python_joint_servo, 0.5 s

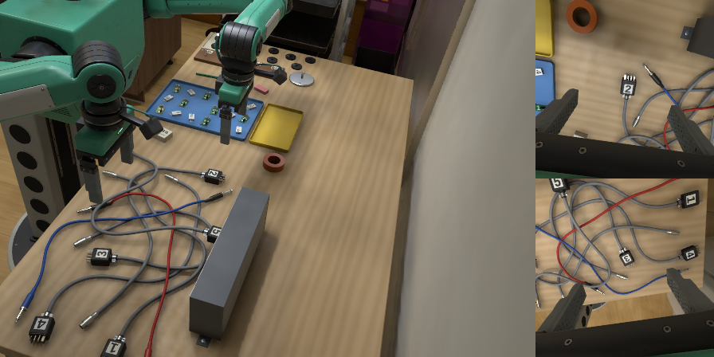R joints 10 109 15 121 -60 101 -146, 377 -438 262, 0 0 -100, 0 -100 0, 100. L joints 102 6 -84 93 -78 97 -91, 492 -99 178, 0 0 -100, 0 -100 0, 110. Torso joints 495. Camera 753 -1018 888, -13 73 -67, 96 27 11
right.servo_j([0.177, 1.910, 0.261, 2.105, -1.049, 1.757, -2.543])
right.gripper.move(0.100)
left.servo_j([1.783, 0.099, -1.463, 1.623, -1.353, 1.686, -1.592])
left.gripper.move(0.110)
torso.move(0.495)

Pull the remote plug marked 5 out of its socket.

right.servo_j([-0.012, 1.960, 0.328, 2.244, -1.203, 1.413, -2.393])
right.gripper.move(0.060)
